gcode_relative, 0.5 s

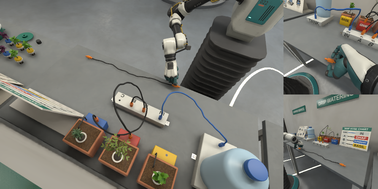R 325 -227 31, -8 48 -88, 98 18 0, 16, tips 17 25 107, 17 69 107, 6 43 74, -10 40 66, -21 40 59. Base. Camera 925 -255 681, -53 -16 -83, -41 91 9

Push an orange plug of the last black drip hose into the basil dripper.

G91 G1 X10.1 Y0.7 Z-9.0 A0.0 B0.0 C0.0 S13.1
M100 (thumb) 0.7 4.0 -0.9
M100 (index) 0.5 -4.4 -1.1
M100 (middle) 0.0 0.0 -1.1
M100 (ring) 0.0 0.5 -1.1
